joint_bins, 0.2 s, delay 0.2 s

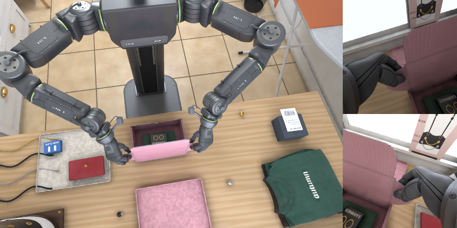R joints 101 50 -116 109 54 -35 94, 565 -125 193, 3 46 -89, 100 -6 0, 6, tips 13 30 104, 18 47 105, 3 49 105, -11 49 102, -23 51 92. L joints 101 50 -116 109 55 -35 93, 565 127 193, 3 -46 -89, -100 -6 0, 3, tips 13 -33 103, 17 -48 105, 3 -49 105, -11 -49 102, -23 -51 92. Torso joints 730. Base. Camera 745 -7 1035, -36 8 -93, 16 99 2

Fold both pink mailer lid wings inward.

127 119 130 134 118 97 163 0 129 134 125 127 125 126 128 127 127 128 127 128 128 131 127 126 120 132 133 121 97 160 2 127 134 131 128 125 129 128 127 128 129 131 127 129 130 127 128 128 128 128
